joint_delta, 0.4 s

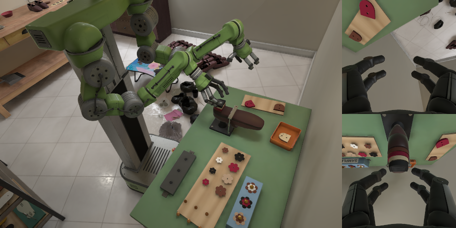R joints -50 -28 76 71 104 108 105, 501 40 995, 76 -14 -64, 18 98 0, 54, tips 18 -35 147, 18 35 147, -18 34 146, -18 -34 146. L joints 6 -6 72 61 27 -129 -11, 580 338 1006, 33 37 -87, -74 67 0, 58, tips 18 37 137, 18 -37 137, -18 -37 137, -18 37 137. Torso joints 685. Base. Camera 621 -666 1669, -34 60 -73, 92 37 -12

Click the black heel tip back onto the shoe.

R497502510499492514488499t500500500i500500500m500500500r500500500 L500500500500500500500501t500500500i500501500m500500500r500500500 B500500500
